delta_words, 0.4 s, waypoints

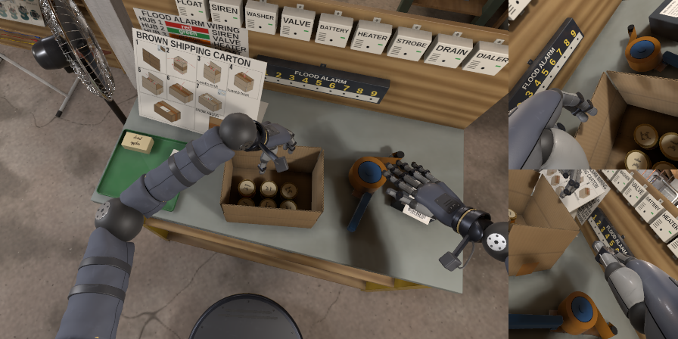R 364 762 213, -12 97 19, -51 -23 83, 27, tips 55 104 74, 26 141 100, 4 151 106, -17 144 98, -40 123 85. L 50 755 334, 0 99 -15, -72 -11 -69, 80, tips 15 1 125, 24 -94 126, 6 -94 125, -10 -40 66, -22 -39 59. Base. Camera 992, -1 93 37, 100 1 0

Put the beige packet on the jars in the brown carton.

R left 1 tipaway 0 open 1t500499500i500503496m500503496r500500500l500500500 L left 154 down 14 away 62 tipaway 4 ccw 11 tipright 5 open 1t499500500i500500500m500500500r500500499l500500499 B500500500
